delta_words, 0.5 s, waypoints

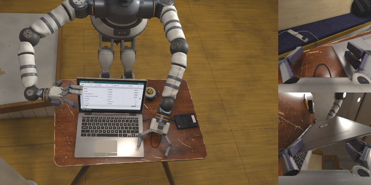R -126 999 579, 100 -2 -4, -2 -100 1, 120. L 203 1083 371, -24 49 -84, -96 1 27, 120. Camera 1873, 11 84 53, 99 -13 0

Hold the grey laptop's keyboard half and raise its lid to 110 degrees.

R left 3 down 1 tipnear 4 cw 1 tipleft 1 L right 3 down 16 cw 1 tipright 4
